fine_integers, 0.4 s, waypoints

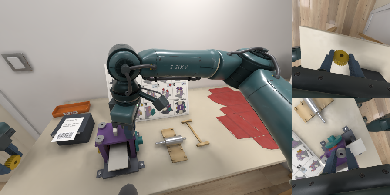R 335 5 1033, 0 2 -100, -96 28 0, 24. L 333 383 951, 1 0 -100, 100 5 1, 37. Base. Head -8 35. Camera 117 -12 1306, 81 -11 -57, -14 -99 0
33511,528,103323,-18831,24981,170,2431,33297,38347,95056,21568,22724,76,3722,0,0,0,-1395,6086

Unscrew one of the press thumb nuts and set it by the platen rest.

32924,-4930,104949,-11497,29151,261,19,33301,38379,95070,21566,22724,78,31,-1,2,0,-1395,6082
